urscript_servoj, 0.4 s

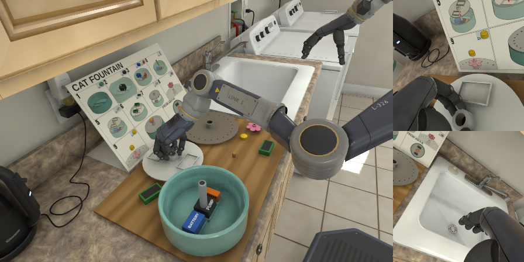R joints 28 108 -77 119 -105 94 -89, 404 -48 1145, 0 0 -100, 100 0 0, 96, tips 15 -12 123, 21 106 124, 4 106 125, -13 107 122, -28 104 102. L joints 45 68 -69 58 27 -78 65, 635 451 968, 0 0 -100, -56 -83 0, 23, tips 15 -28 124, 23 -67 125, 6 -67 124, -10 -41 60, -21 -41 54. Torso joints 639. Base. Camera 197 817 1441, 55 -60 -58, -77 -64 -6
servoj([0.4952, 1.8892, -1.3369, 2.0811, -1.8316, 1.6374, -1.5462]) # right
rq_move(0) # right
set_thumb([0.015, -0.012, 0.123]) # right
set_index([0.021, 0.106, 0.124]) # right
set_middle([0.004, 0.106, 0.125]) # right
set_ring([-0.013, 0.107, 0.122]) # right
set_little([-0.028, 0.104, 0.102]) # right
servoj([0.7882, 1.1889, -1.1976, 1.0075, 0.4686, -1.3623, 1.1304]) # left
rq_move(193) # left
set_thumb([0.015, -0.028, 0.124]) # left
set_index([0.023, -0.067, 0.125]) # left
set_middle([0.006, -0.067, 0.124]) # left
set_ring([-0.010, -0.041, 0.060]) # left
set_little([-0.021, -0.041, 0.054]) # left
set_torso([0.639])
set_base([0.000, 0.000, 0.0000])

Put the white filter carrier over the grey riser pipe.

servoj([0.4939, 1.8904, -1.3357, 2.0818, -1.8304, 1.6390, -1.5446]) # right
servoj([0.8630, 1.2958, -1.1488, 1.1448, 0.5525, -1.5211, 1.0772]) # left
rq_move(233) # left
set_thumb([0.018, -0.053, 0.115]) # left
set_index([0.021, -0.052, 0.121]) # left
set_middle([0.006, -0.055, 0.120]) # left
set_ring([-0.010, -0.042, 0.056]) # left
set_little([-0.021, -0.042, 0.052]) # left
set_base([0.000, 0.000, -0.0001])
